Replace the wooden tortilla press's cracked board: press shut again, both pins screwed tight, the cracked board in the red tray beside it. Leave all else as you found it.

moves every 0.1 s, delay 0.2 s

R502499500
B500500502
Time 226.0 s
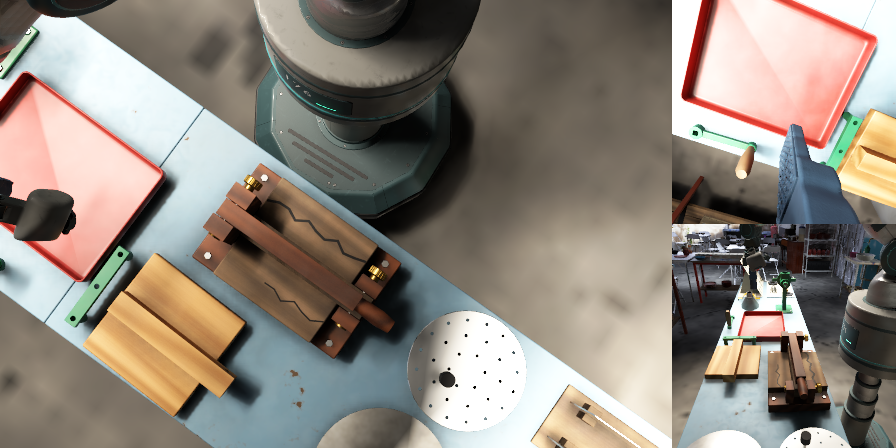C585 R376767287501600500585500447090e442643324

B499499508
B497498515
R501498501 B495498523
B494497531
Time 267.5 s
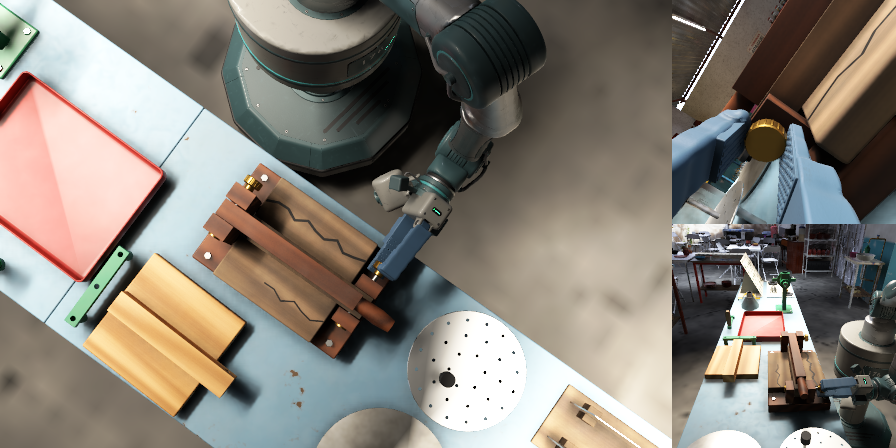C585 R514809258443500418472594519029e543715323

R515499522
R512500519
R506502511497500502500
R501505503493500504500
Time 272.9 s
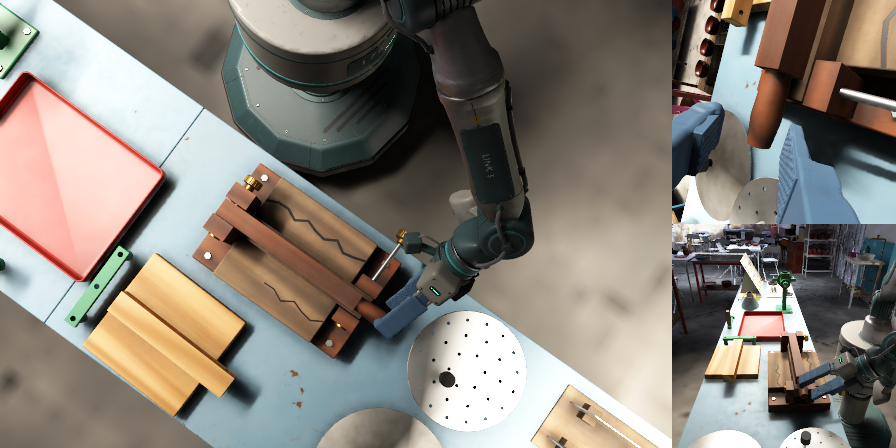C585 R519799242445568452540572557049e521691337

R489508491
R491504493499500500485
R496500496
hold
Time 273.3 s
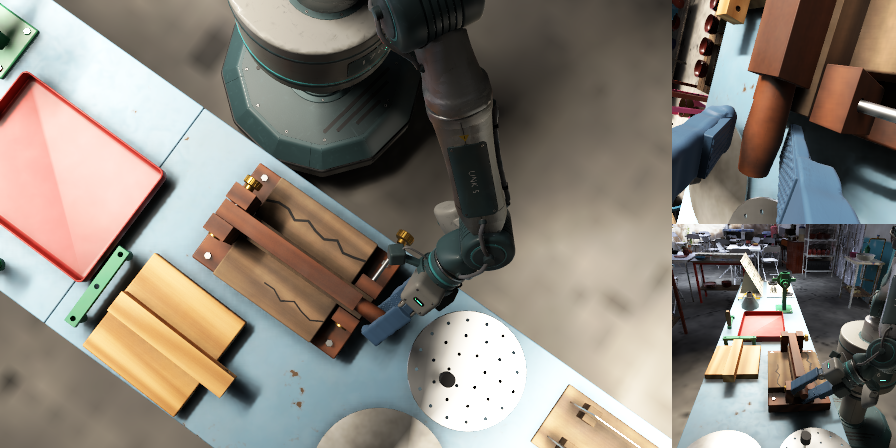C585 R514805238445568452540572557035e520695332

hold
R499497502
R499489501496500498500
R500479500491500496500
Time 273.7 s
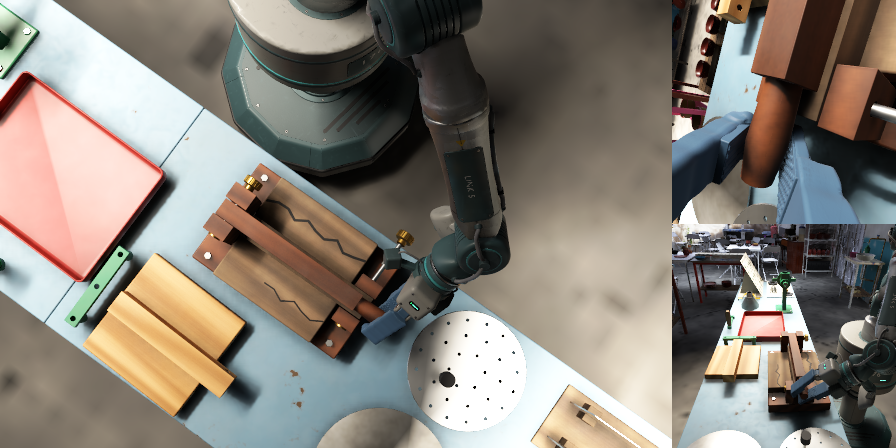C585 R513805237445568451540572556025e520695331

R499465500486501495500
R497455501482502493500
R492448502479502491500
R488445505477503491500
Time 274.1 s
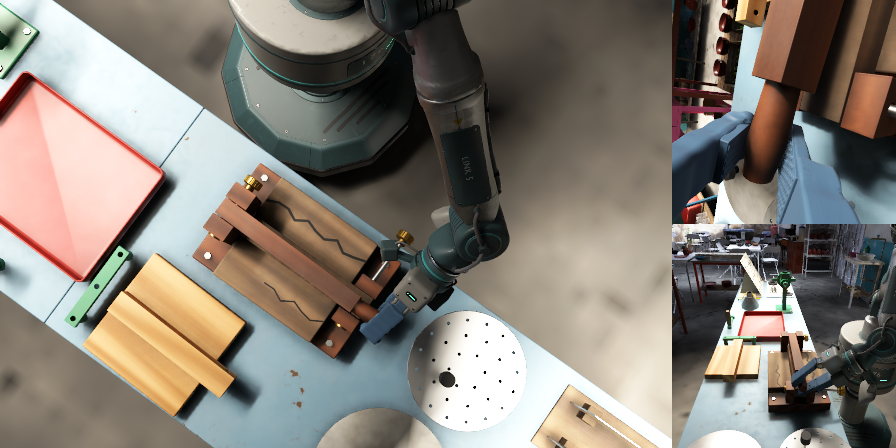C585 R513792236450562440546578541025e516688340

R485445508477505491500
R482446511477506490500
R478448513477507490500
R474450515477509490500
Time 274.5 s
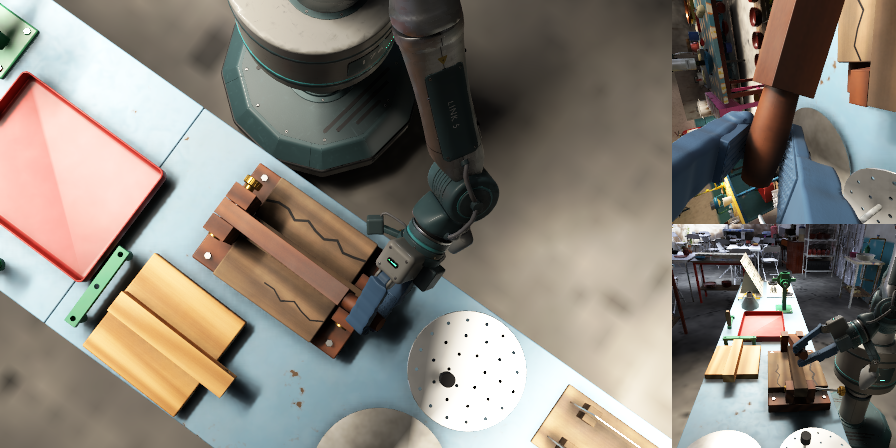C585 R507769239453546424560579511025e508678356

R471453518478510489500
R468456520479510489500
R465459523480511489500
R463463524480512488500
